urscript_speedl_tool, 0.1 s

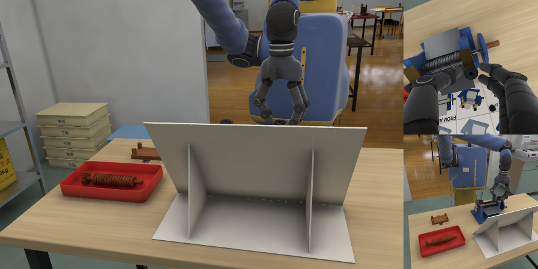R 191 322 854, 0 100 -1, 82 0 -57, 36, tips 0 -31 177, 15 28 177, -15 28 178. Camera 492, -3 38 93, 100 7 0

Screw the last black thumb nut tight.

speedl(in_tool([0.000, 0.001, 0.000, -0.01, 0.03, -1.95]), a=5)
rq_move(194)
set_thumb([0.000, 0.000, 0.000])
set_index([0.000, 0.000, 0.000])
set_middle([0.000, 0.000, 0.000])
